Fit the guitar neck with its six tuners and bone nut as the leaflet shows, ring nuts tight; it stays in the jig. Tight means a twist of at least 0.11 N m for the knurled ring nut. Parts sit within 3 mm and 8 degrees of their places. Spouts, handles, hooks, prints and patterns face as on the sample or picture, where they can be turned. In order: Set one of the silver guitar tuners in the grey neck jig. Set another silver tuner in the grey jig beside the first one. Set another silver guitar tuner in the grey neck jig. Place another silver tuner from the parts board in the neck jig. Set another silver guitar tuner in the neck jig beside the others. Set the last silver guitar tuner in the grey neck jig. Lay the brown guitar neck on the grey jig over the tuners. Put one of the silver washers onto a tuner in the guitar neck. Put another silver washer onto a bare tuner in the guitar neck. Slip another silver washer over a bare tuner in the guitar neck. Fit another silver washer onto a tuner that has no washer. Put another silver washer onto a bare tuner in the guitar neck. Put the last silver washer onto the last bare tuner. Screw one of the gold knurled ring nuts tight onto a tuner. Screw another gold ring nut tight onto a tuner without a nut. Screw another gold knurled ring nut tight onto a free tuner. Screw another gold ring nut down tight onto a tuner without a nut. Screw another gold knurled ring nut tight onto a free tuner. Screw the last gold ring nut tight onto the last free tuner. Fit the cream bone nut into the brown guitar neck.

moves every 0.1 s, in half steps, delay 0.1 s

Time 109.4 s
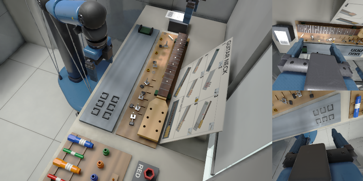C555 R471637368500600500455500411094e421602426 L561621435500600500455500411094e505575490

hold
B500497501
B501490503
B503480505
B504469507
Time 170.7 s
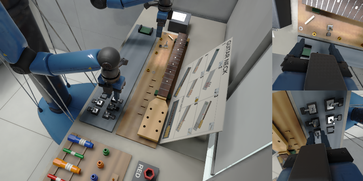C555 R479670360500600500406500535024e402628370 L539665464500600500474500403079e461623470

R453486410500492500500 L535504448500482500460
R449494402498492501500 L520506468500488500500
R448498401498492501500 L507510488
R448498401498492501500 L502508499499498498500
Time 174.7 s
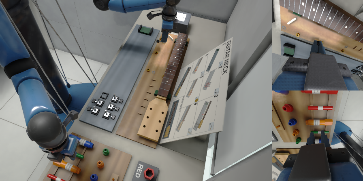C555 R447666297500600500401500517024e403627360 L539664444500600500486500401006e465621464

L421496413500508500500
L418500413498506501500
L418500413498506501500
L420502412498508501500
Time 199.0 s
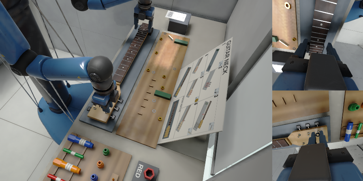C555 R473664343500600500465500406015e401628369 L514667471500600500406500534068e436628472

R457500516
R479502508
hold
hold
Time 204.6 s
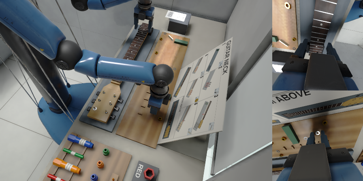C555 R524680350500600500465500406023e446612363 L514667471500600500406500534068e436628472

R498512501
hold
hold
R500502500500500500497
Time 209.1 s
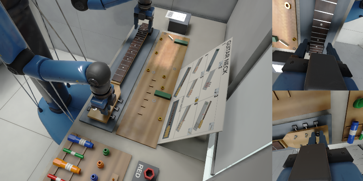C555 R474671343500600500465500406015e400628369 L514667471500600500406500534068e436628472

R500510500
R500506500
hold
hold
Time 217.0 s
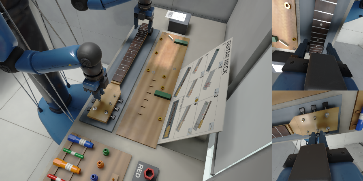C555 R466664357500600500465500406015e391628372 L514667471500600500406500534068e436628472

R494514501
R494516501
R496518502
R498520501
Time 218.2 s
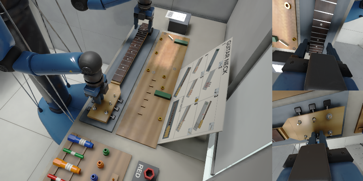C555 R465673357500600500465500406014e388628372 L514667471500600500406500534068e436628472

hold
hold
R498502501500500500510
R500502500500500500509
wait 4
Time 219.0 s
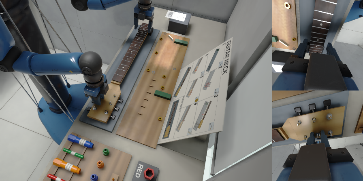C555 R465674357500600500465500406023e388628372 L514667471500600500406500534068e436628472

hold
hold
R498484501
R501468502
R514466511
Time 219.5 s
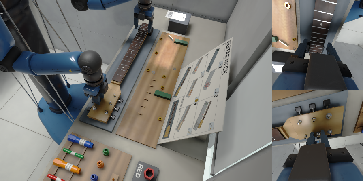C555 R465671358500600500465500406023e388628372 L514667471500600500406500534068e436628472

R532472525
R556482542
R574494558
R585500566
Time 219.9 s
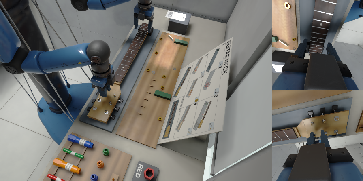C555 R474666365500600500465500406023e395628371 L514667471500600500406500534068e436628472

R585500568
R585498568
R585498568
R585500568
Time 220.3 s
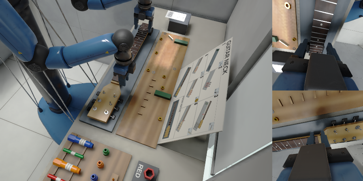C555 R493666380499600500465500406023e414626372 L514667471500600500406500534068e436628472

R585500568
R585498568
R585498566
R583500562
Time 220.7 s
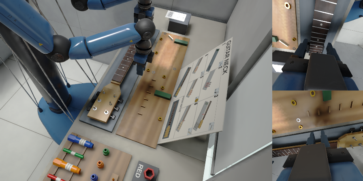C555 R512666395499600500465500406023e433620378 L514667471500600500406500534068e436628472

R576506557
R552522539
R527538520
R511542508
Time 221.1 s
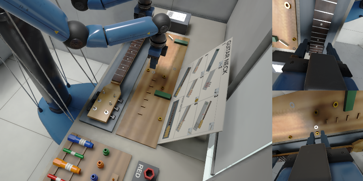C555 R526670406499600500465499406023e449610385 L514667471500600500406500534068e436628472

R503534501
R499520498
hold
hold
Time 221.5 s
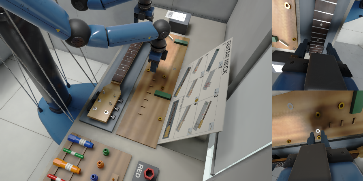C555 R527676406499600500465500406023e450608386 L514667471500600500406500534068e436628472

hold
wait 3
R500514500
R500530500
R499530498
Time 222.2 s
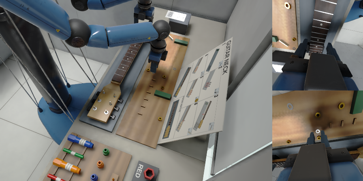C555 R527677406500600500465500406023e450608386 L514667471500600500406500534068e436628472

R499522498
R500512500
hold
hold
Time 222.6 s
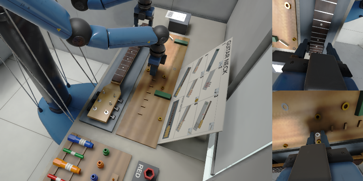C555 R527682406499600500465500406023e451607386 L514667471500600500406500534068e436628472

hold
R500502500500500500497
hold
hold
R500502500500500500497
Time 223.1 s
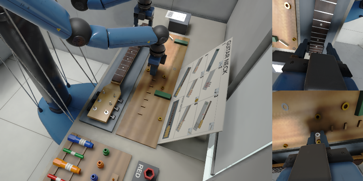C555 R527682406500600500465500406020e451607386 L514667471500600500406500534068e436628472

hold
R500502500500500500497
hold
R500502500500500500497
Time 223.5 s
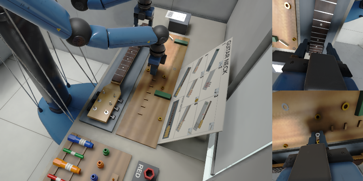C555 R527682406500600500465500406014e451607386 L514667471500600500406500534068e436628472

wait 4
R500486500
R500466500
R496446497
R491434491
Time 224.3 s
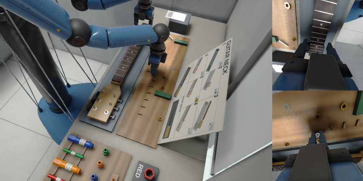C555 R527679406500600500465500406014e451608386 L514667471500600500406500534068e436628472

R474438473
R455452453
R440470435
R433486425
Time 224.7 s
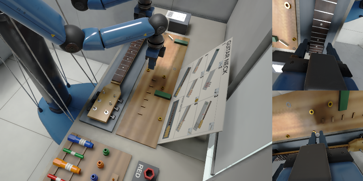C555 R521666400500600500465500406014e444613382 L514667471500600500406500534068e436628472

R426496420
R426500418
R426500418
R424502419
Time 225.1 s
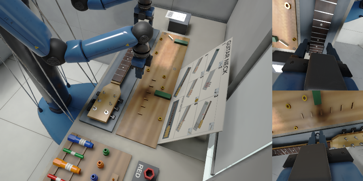C555 R506664383500600500465501406014e428622374 L514667471500600500406500534068e436628472

R423502417
R426502418
R429500421
R435500429
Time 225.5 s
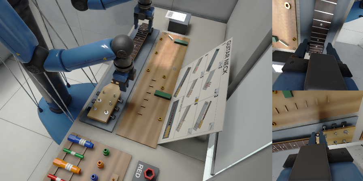C555 R490664365500600501465501406014e412626370 L514667471500600500406500534068e436628472

R451502448
R468502466
R485500483
hold
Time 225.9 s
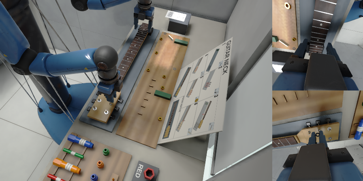C555 R479664353500600500465501406014e403628369 L514667471500600500406500534068e436628472

hold
hold
hold
R500500500
hold
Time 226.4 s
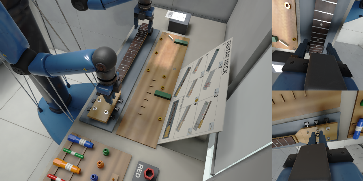C555 R478664353500600500465500406014e403628369 L514667471500600500406500534068e436628472

hold
R498506501
R496514502
R495518503
R496518502
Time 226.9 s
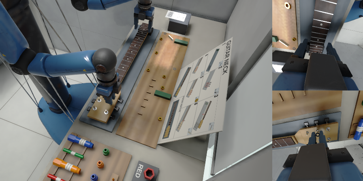C555 R478666353500600500465500406014e403628369 L514667471500600500406500534068e436628472

R497520499
R499522498
R500520500
R500518500
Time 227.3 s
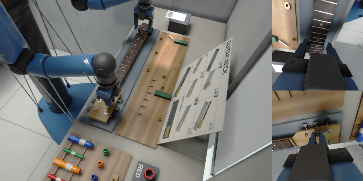C555 R477671353500600500465500406014e401628370 L514667471500600500406500534068e436628472

R500514500
R500510500
R500506500
hold
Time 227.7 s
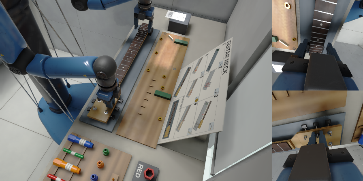C555 R477674353500600500465500406014e400628370 L514667471500600500406500534068e436628472

hold
R500500500500500500509
hold
hold
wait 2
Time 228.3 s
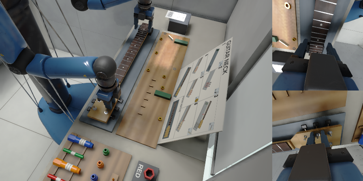C555 R477674353500600500465500406023e400628370 L514667471500600500406500534068e436628472

hold
R500482500 L509496487500490500460
R498466496 L521494470500476500460
R488466479 L539494446500460500460
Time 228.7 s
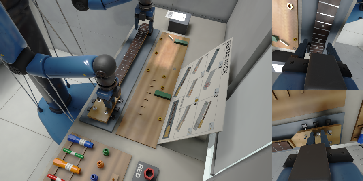C555 R477671353500600500465500406023e401628370 L515667469500600500404500529068e437628472

R476474454 L552498427500444500500
R459486424 L561498414500434500500
R447496403 L564498407500428500468
R442500397 L567498404499426498500
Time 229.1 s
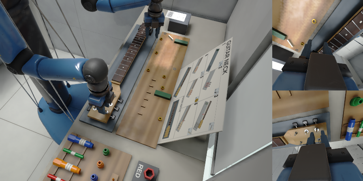C555 R471666340500600500465500406023e399628369 L527666452500600501401500485034e449626469

R441500395 L567498404499426498500
R441500395 L565500405497426499500
R443500394 L566500406497426499500
R444500396 L566500406499426498500
